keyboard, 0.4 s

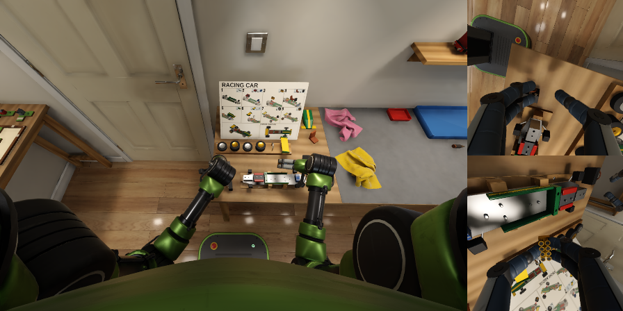R 222 777 363, -57 71 40, -80 -59 -11, 9, tips 0 -13 145, 12 13 146, -12 13 146. L -56 804 315, 0 100 0, -21 0 98, 30, tips 0 24 146, 12 -23 147, -12 -23 146. Base. Head 0 62. Camera 1684, 0 88 47, 100 0 0

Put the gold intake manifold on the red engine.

R> a37 r6 s14 i3 q29 l15 x9 L> x1
